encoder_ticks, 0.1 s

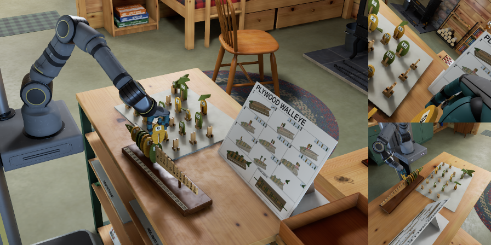R joints 15 30 -51 100 67 69 -96, 389 -290 177, -2 13 -99, 99 12 0, 29, tips 12 10 105, 13 65 105, 6 38 53. Torso joints 581. Base. Camera -118 -1549 1059, 36 76 -53, 90 -43 0
2218,2386,1470,3189,2805,2831,954,29,12,10,105,13,65,105,6,38,53,581,0,0,2048

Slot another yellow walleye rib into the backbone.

2237,2401,1476,3174,2808,2847,939,14,14,30,102,15,45,101,6,37,53,581,0,0,2048
